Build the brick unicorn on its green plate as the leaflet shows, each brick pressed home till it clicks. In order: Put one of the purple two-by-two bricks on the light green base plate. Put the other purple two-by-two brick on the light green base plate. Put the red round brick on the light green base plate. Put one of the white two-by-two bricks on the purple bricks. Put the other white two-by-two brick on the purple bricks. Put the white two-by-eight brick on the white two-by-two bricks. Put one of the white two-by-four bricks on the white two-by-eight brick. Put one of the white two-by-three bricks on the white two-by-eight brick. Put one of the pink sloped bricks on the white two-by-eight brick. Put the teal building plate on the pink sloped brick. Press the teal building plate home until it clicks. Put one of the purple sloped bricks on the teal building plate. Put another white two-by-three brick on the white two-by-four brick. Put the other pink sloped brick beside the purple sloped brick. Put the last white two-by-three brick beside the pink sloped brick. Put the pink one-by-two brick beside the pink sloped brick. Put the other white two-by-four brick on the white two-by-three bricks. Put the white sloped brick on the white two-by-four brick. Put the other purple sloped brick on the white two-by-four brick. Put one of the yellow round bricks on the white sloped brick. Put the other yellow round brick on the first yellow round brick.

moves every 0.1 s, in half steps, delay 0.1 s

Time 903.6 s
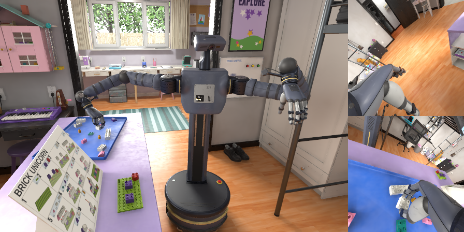C521 R377639558500600500590500455026t515526624i524566625m507567625r490540559l479539554e416566603 L620578451500600500505500600096t515512623i521394624m504394625r487393622l472396602e672574519

hold
Rr500501499l500501499
hold
R501496498500502500500
R508486488500506500500r499501499l500501499
R515476476500512500500
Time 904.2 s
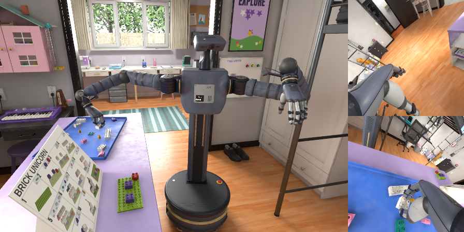C521 R377637558500600500589500454026t515526624i524566625m507567625r491541557l479541552e416565603 L619578451500600500505500600096t515512623i521394624m504394625r487393622l472396602e672574519

R526474452500522500500
R537480431500532500500t503526492r500501499
R542488423500536500500
R545494422500536500500e506484509
R545496422498538499500
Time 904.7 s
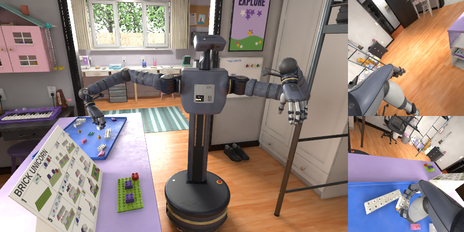C521 R386632541500600501574501433026t515526624i524566625m507567625r490542556l478542551e418563607 L620578451500600500505500600096t515512623i521394624m504394625r487393622l472396602e672574519

R543496421497538501500
R543496421499538502500
R543496421499538502500
R544498419498538499500
R544498419498536499500
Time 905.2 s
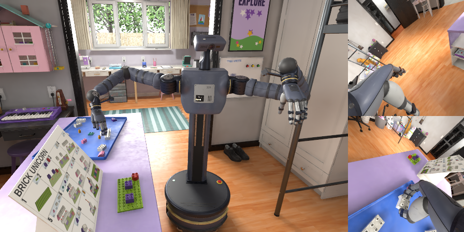C521 R396632522500600501549501413026t515526624i524566625m507567625r490542556l478542551e418559606 L620578451500600500505500600096t515512623i521394624m504394625r487393622l472396602e672574519

R543498421499536502500
R543496421499538502500
R544496419499538502500
R546498420500538500500
R545498422498536499500
